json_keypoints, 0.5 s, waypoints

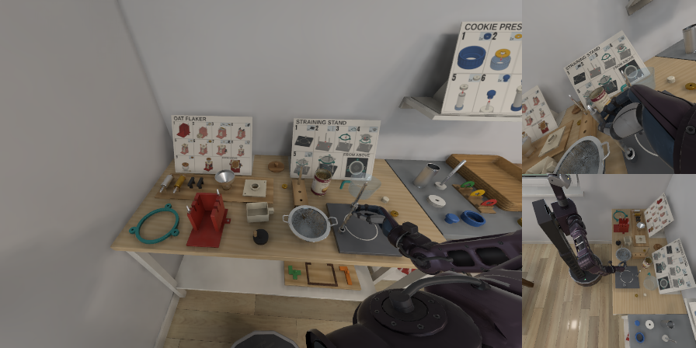R 322 -464 957, 77 54 -34, 55 -83 -5, 5, tips 13 29 104, 20 47 106, 5 46 105, -9 36 47, -18 35 43. Base. Head -23 42. Camera 126 -37 1438, 68 -29 -67, -39 -92 0
{"arm": {"points": [229.1, -528.4, 997.1, 315.2, -453.7, 957.4, 329.0, -474.5, 956.1], "thumb": [13.0, 29.0, 104.4], "index": [20.3, 47.1, 106.1], "middle": [4.7, 46.3, 105.0], "ring": [-8.7, 36.3, 46.8], "little": [-18.3, 34.7, 43.1]}, "base": [0.0, 0.0, 0.000], "head": [-0.404, 0.732]}

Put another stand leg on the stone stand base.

{"arm": {"points": [229.9, -529.1, 988.7, 316.5, -456.4, 947.4, 327.6, -473.0, 946.1], "thumb": [16.7, 40.7, 100.6], "index": [17.9, 37.7, 101.9], "middle": [5.3, 43.1, 103.3], "ring": [-8.8, 36.6, 46.4], "little": [-17.8, 34.0, 43.8]}}
